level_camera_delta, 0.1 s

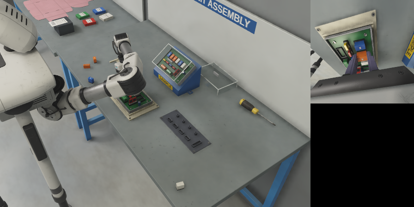R -135 975 1212, 14 96 -22, 84 0 54, 27. Base. Camera 1044, -1 68 74, 100 1 0

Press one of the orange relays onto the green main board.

R499510501500500500473 B500500500
